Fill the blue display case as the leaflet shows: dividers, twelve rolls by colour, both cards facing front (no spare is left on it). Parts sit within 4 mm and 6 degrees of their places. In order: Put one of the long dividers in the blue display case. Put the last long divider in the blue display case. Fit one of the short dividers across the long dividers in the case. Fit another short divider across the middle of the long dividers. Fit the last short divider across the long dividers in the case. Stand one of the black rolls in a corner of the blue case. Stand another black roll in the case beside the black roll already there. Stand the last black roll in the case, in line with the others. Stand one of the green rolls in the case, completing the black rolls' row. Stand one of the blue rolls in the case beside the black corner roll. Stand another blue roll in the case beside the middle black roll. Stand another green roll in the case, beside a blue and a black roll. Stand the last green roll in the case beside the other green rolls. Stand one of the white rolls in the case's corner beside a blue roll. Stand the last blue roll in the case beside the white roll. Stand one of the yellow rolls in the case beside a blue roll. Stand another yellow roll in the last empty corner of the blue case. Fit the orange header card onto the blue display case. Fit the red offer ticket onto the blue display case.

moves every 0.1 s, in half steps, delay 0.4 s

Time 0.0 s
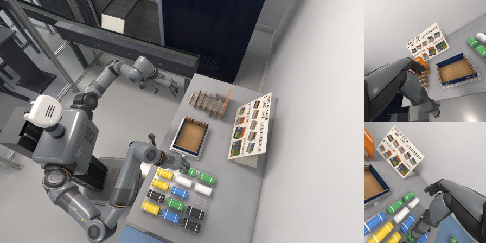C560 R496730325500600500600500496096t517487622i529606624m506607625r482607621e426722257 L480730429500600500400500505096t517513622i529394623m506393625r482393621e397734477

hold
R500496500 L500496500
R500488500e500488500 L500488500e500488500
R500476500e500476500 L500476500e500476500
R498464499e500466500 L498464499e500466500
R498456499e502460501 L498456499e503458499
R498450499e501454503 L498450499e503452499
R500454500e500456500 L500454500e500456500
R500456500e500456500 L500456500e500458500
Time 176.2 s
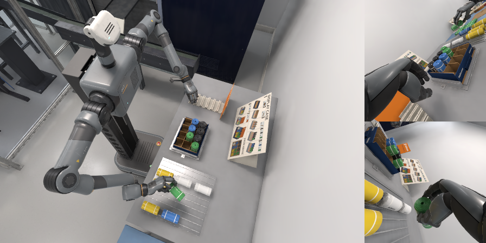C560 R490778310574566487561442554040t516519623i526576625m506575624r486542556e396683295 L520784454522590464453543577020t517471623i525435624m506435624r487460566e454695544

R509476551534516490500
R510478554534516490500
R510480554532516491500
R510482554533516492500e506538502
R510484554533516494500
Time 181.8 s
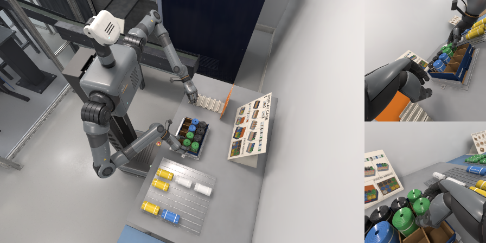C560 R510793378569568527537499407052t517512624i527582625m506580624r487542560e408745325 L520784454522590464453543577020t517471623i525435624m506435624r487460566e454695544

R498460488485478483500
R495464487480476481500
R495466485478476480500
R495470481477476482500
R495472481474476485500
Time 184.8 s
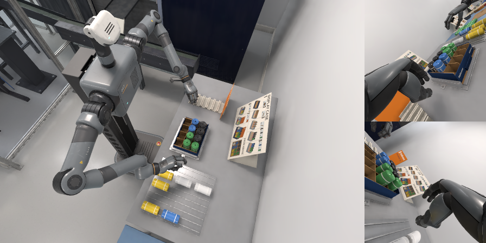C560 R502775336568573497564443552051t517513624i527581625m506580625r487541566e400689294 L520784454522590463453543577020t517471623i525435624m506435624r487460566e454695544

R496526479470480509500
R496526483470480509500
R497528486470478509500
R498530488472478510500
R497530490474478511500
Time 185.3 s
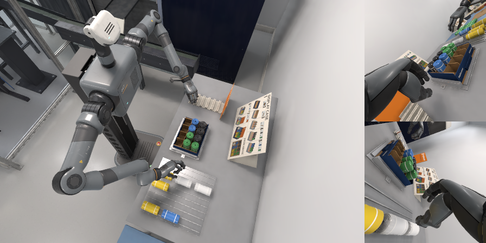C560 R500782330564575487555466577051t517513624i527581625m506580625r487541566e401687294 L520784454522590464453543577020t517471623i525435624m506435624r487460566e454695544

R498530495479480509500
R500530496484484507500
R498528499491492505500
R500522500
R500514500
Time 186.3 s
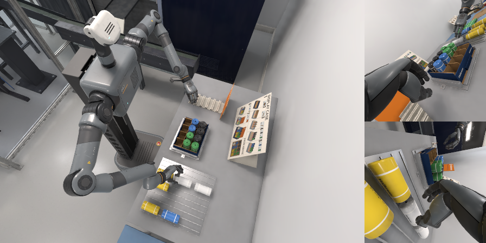C560 R499796326560577479534499594051t517513624i527581625m506580625r487541566e409690293 L520784454522590464453543577020t517471623i525435624m506435624r487460566e454695544

R499534497498504499500
R499540497
R498540499
R498534499
R498524499t500502500i500498500m500498500e493530506
R498516499t500505500e491522505
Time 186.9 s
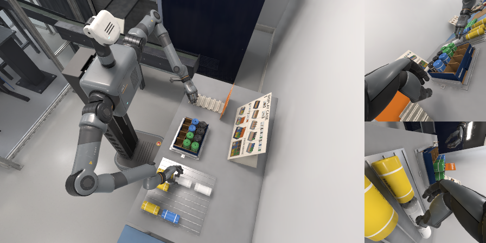C560 R499800325560576477535500594051t517513624i527581625m506580625r487541566e411692294 L520784454522590463453543577020t517471623i525435624m506435624r487460566e454695544

R500510500t500502500i500498500e492514503
R500506500t500505500i500495500m500495500
R499506497t500504500i499494500
Rt500501500i500498500m500498500
R500502500t501513498i500495499m500495499r500500499
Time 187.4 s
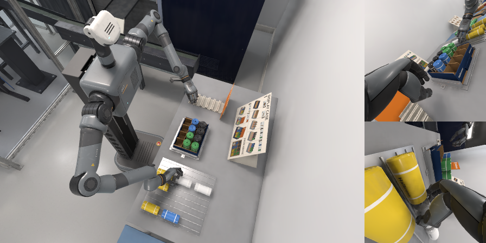C560 R499808325560576477536500593048t517514624i527580625m506579625r487541566e410701295 L520784454522590463453543577020t517471623i525435624m506435624r487460566e454695544

Rt503525494i499489498m500489497r500500497
Rt504532491i499485497m500486496
R500500500m500485495r500500497
R500492500t504531491i499484496r500500497
R500482500502502501500
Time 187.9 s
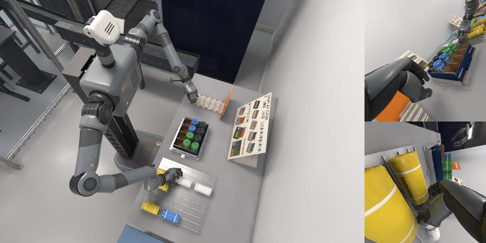C560 R499809325560576477536500593043t516517624i526576625m506576625r487541566e409703296 L520784454522590463453543577020t517471623i525435624m506435624r487460566e454695544

R501464503503506497500r500500497
R501450507507510494500
R500446511513518490500r500501497
R500448517521524487500
R499450523523524486500
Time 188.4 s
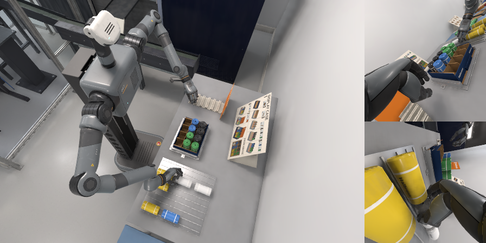C560 R499808325560577477536500593040t516519623i526576624m506576624r487541561e409700295 L520784454522590464453543577020t517471623i525435624m506435624r487460566e454695544

R500452526524524484500r500501498
R501454530526524485500
R501458535528522485500
R501458539528520485500
R500460543529518486500
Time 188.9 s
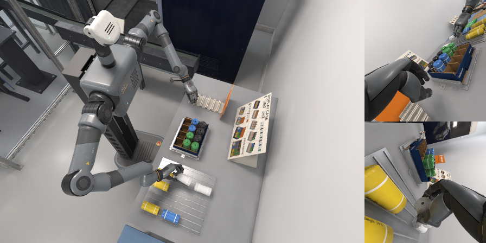C560 R499794329563574477551483584040t517519623i526576624m506576624r487542558e406692294 L520784454522590463453543577020t517471623i525435624m506435624r487460566e454695544

R501460546531518487500
R502464548531516487500
R501466550532514489500
R502466553534514490500
R502468555534514490500
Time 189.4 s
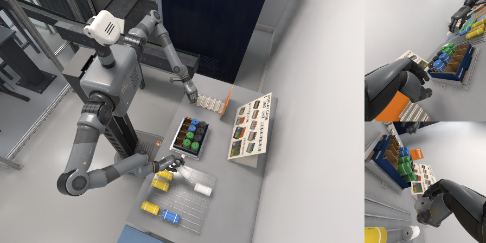C560 R499782339568571483563455564040t517519623i526576624m506576624r486543556e402692294 L520784454522590463453543577020t517471623i525435624m506435624r487460566e454695544

R503472557533514492500
R503474557535514493500
R502476559535512495500
R504478560534512496500
R505478562536512497500
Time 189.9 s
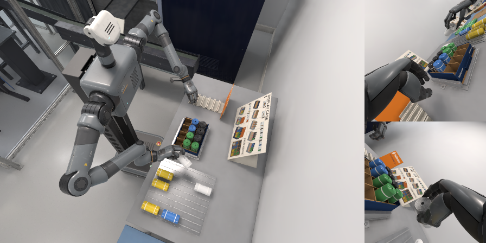C560 R500772353573568495565433536040t517519623i526576624m506576624r486543556e401698295 L520784454522590464453543577020t517471623i525435624m506435624r487460566e454695544

R503482562536512497500
R503484562535512499500
R505486562537512500500
R506488561536512502500
R506490561535512504500
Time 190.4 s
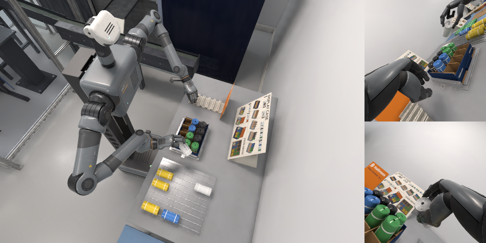C560 R501766370576565507565424503040t517519623i526576624m506576624r486543556e402712299 L520784454522591464453543577020t517471623i525435624m506435624r487460566e454695544

R506492559535512504500
R505496556535512505500
R505498556534514507500
R508500555533514509500
R509504551533514509500
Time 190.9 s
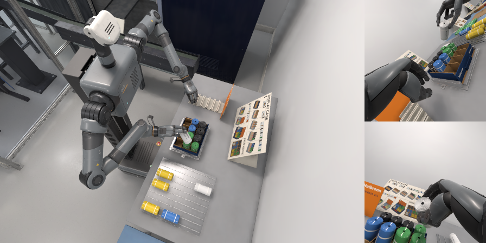C560 R502762387577561520564429470040t517519623i526576624m506576624r486543556e404730309 L520784454522591464453543577020t517471623i525435624m506435624r487460566e454695544

R508506549532516511500e511542563
R507508546531518513500
R511510543529518514500
R512512539528520516500
R511514537526520517500
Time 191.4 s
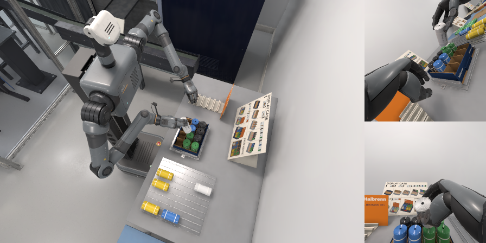C560 R505762402576559529562449441040t517519623i526576624m506576624r486543556e406745326 L520784454522591464453543577020t517471623i525435624m506435624r487460566e454695544

R511518532523522518500
R511520526523524518500
R512522522520524519500
R514526519515520517500
R514528514512516513500
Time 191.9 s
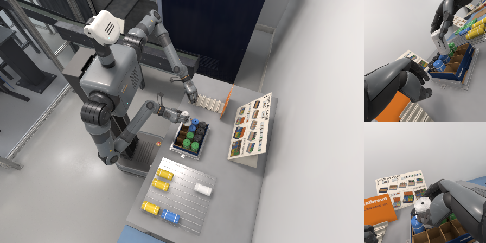C560 R507766414573561531554477419040t517519623i526576624m506576624r486543556e408755345 L520784454522591464453543577020t517471623i525435624m506435624r487460566e454695544

R509526506506510507500
R502520501501504503500
R498514499
R498508499
hold
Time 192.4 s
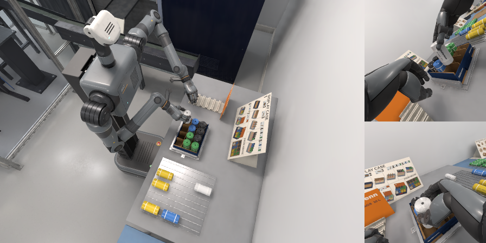C560 R511773420569567527538499408040t517519623i526576624m506576624r486543556e410758363 L520784454522590464453543577020t517471623i525435624m506435624r487460566e454695544

hold
hold
R501504503502500501500
R502508505
R501510503
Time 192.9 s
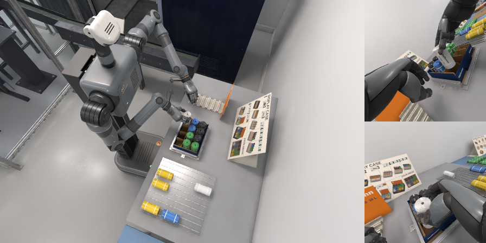C560 R511776420569568526536500407040t517519623i526576624m506576624r486543556e410758364 L520784454522590464453543577020t517471623i525435624m506435624r487460566e454695544

R500514500
R500520500
R500526500
R498536499
R499544497
R499542497
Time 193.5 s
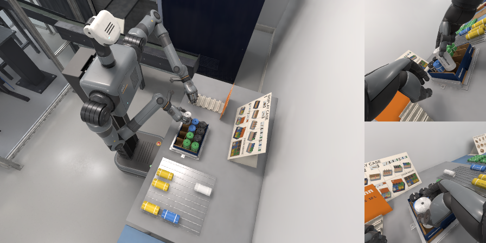C560 R511779421568568527536500407040t517519623i526576624m506576624r486543556e410758365 L520784454522590463453543577020t517471623i525435624m506435624r487460566e454695544

R498534499t502524494i499488498m500488497e505500493
R500522500t501508499i500496500m500496499
R500512500t500499500i500501500m500501500
Rt500499500i500501500m500501500
hold
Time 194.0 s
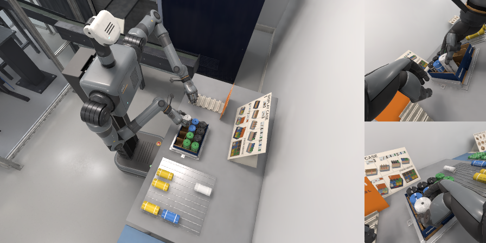C560 R511789421568568527536500407040t517519623i526576624m506576624r486543556e409758364 L520784454522590464453543577020t517471623i525435624m506435624r487460566e454695544

hold
R500500500
Rt501502500r500499505
R500502500t500501500r500499502
Rt500499500i500501500m500501500r500500499
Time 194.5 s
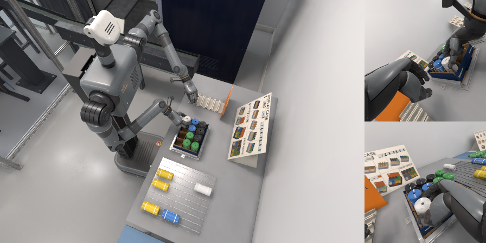C560 R511792421568568527536500407045t516516624i526578625m506578624r486543556e410758364 L520784454522590464453543577020t517471623i525435624m506435624r487460566e454695544

R498496499t500498500i500502500m500502500r500501497
R499488497501498498500t500497500i500502500m500503500
R500472496501496498500i500502500m500502500
R497460490497492497500t500498500r500499501
R497456481490482492500r500499505
R496460472485472490500r500500506
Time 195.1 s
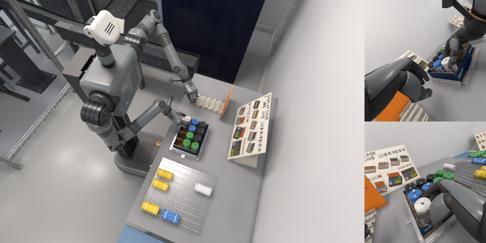C560 R511792421568568527536500407047t516516624i526579625m506579624r487542557e410758364 L520784454522590463453543577020t517471623i525435624m506435624r487460566e454695544

R494462463482470486500r500500506
R491466458480472485500r500499505
R489468452477474486500r500499504
R488470445475476488500r500499503
R488474439471478486500
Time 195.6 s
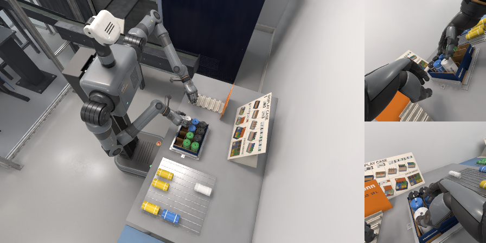C560 R511782417568566532549492413051t516513624i527581625m506580624r487542560e409757354 L520784454522590463453543577020t517471623i525435624m506435624r487460566e454695544

R486478434470478488500
R484482427470480490500
R483484424467484491500
R482486422467484491500
R484488418466486493500
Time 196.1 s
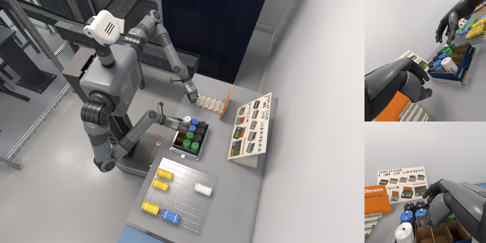C560 R508774403568565534565467432051t516513624i527581625m506580624r487540566e406748331 L520784454522590463453543577020t517471623i525435624m506435624r487460566e454696544

R483490413465486495500
R481494410465486496500
R479498407464488498500
R479498407464488498500
R479500407463488500500
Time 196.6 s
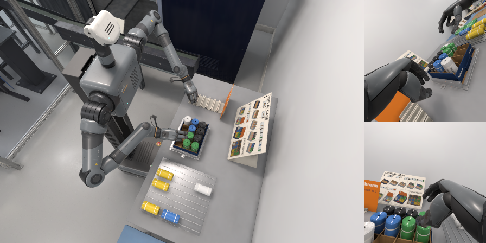C560 R503770382568569524571444458051t516513624i527581625m506580624r487540567e401729309 L520784454522590463453543577020t517471623i525435624m506435624r487460566e454696544

R480502406465488501500
R480506406464488503500
R481508404464488505500
R481510404465486505500
R480512406465486505500
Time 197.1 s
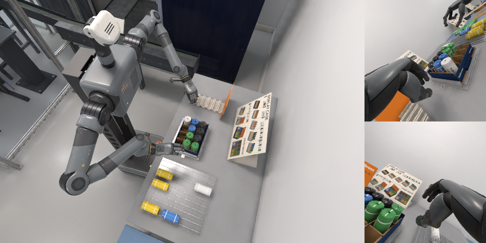C560 R498769356568573509574433489051t516513624i527581625m506580624r487540567e396702297 L520784454522590463453543577020t517471623i525435624m506435624r487460566e454696544

R481514408467486508500
R481516410466486510500
R482518413466484510500
R483518415468484511500
R483520420469484513500
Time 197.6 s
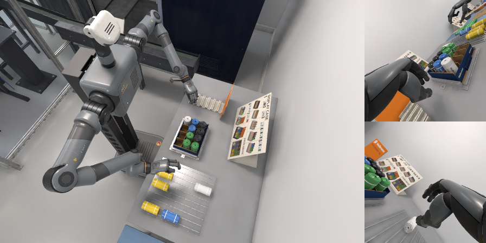C560 R492771329565576493575438521051t516513624i527581625m506580624r487540567e395681295 L520784454522590463453543577020t517471623i525435624m506435624r487460566e454696544

R482522422469482513500
R484522427471480512500
R485524431473478513500
R488526435473476513500
R489526442474474511500
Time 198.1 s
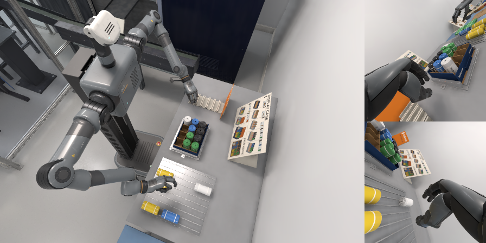C560 R487776305559578479575457550051t516513624i527581625m506580624r487540567e395672296 L520784454522590463453543577020t517471623i525435624m506435624r487460566e454695544

R491526449477472508500
R490528455479470509500
R492530462482468508500
R494532472484466507500
R495534481488470504500
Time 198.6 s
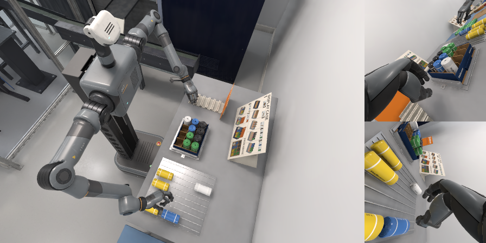C560 R484783286556577471564481574051t516513624i527581625m506580624r487540567e395676296 L520784454522590463453543577020t517471623i525435624m506435624r487460566e454695544

R496532488492478503500
R498526495495488502500
R500520500
R499514502
R500508500500500500500
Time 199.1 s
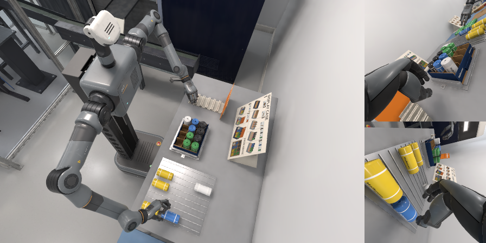C560 R482791277560577476540498592051t516513624i527581625m506580624r487540567e397686295 L520784454522590464453543577020t517471623i525435624m506435624r487460566e454695544

hold
hold
hold
R500516504500498500500
R500534506
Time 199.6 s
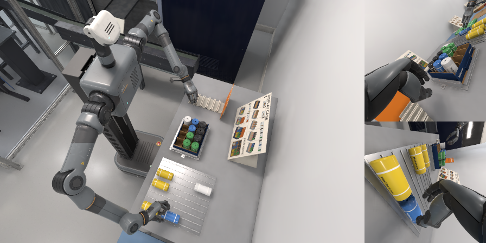C560 R481797276560577477535500594051t516513624i527581625m506580624r487540567e399692295 L520784454522590464453543577020t517471623i525435624m506435624r487460566e454695544

R500542504
R500540500
R500534500
R499524502t501502500i500498500m500498500
R499516502t501505500
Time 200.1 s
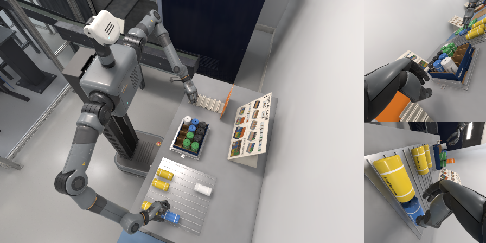C560 R481800277560577478534500594051t516513624i527581625m506580624r487540567e399695295 L520784454522590463453543577020t517471623i525435624m506435624r487460566e454695544

R498510499t500502500
R500506500t500505500i500495500m500495500
R500504500t500504500
Rt500499500i500495500m500500501
R500502500t501511498i500496499m500496499r500500499
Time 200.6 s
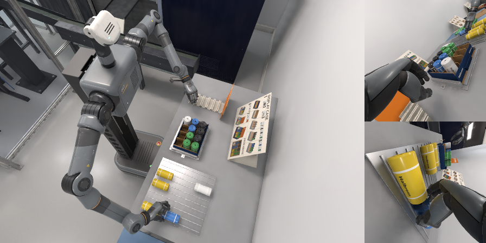C560 R481809277560577478534500594048t517515624i527579625m506579624r487540567e401703296 L520784454522590464453543577020t517471623i525435624m506435624r487460566e454695544

Rt502525494i499490498m500489496r500500497
Rt503535490i499485497m500484495
Rt503532491r500500497
R500492500t504533490i499483497m500483495r500500497
R500480500
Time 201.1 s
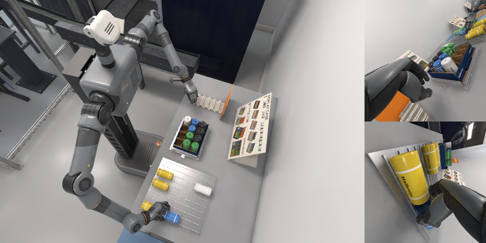C560 R481810277560577478534500594043t516517623i526576624m506577625r487540566e401703296 L520784454522590463453543577020t517471623i525435624m506435624r487460566e454695544

R501464503506502496500t504533490m500482495r500500497
R499452508510508491500e488464493
R499448513516514487500r500500497
R499450519521518485500
R500452526526518483500
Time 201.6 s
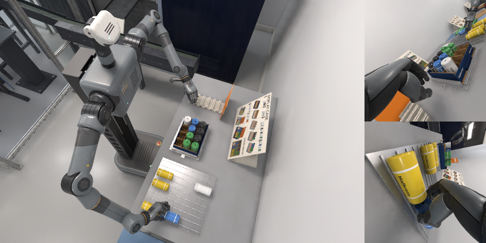C560 R481807277560577478534500594040t516519623i526575625m506576624r487540561e401702296 L520784454522590464453543577020t517471623i525435624m506435624r487460566e454695544

R502454531527518481500r500501499
R502456538527520481500
R502458544527518481500
R504458549529516482500r500501499
R506460554530516484500
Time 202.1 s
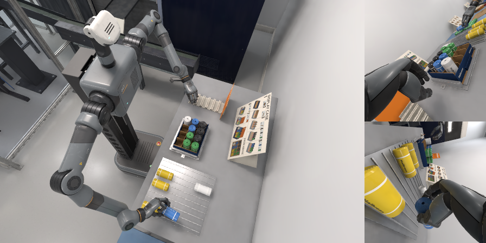C560 R482793283567572483546477586040t516519623i526575625m506576625r487540558e396693295 L520784454522590463453543577020t517471623i525435624m506435624r487460566e454695544

R506462559529516486500
R507464563530516484500
R506466565532514485500
R507468568531514487500
R507468572532514489500
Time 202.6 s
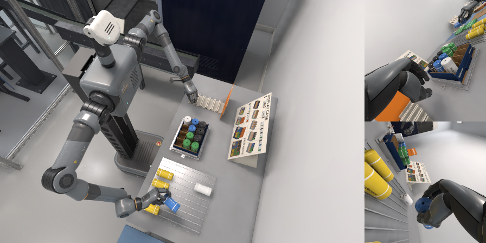C560 R483781296576565490554448566040t516519623i526575625m506576625r487542557e391687296 L520784454522590464453543577020t517471623i525435624m506435624r487460566e454695544

R510470575533512488500e497512501
R510474577533512488500
R511474580534514490500
R511476580533514492500
R510478582533512492500
